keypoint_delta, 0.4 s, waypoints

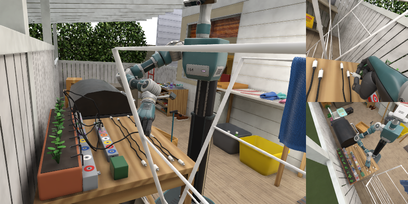R -1 323 701, -1 98 -18, -14 -18 -97, 2, tips 17 34 107, 19 57 109, 6 45 63, -10 43 56, -22 42 50. Base. Camera 421, 2 25 97, 100 -6 0

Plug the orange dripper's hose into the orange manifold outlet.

R485485533428489510432491518t503513493i502487492m500499501r500499500l500500500 B500500499
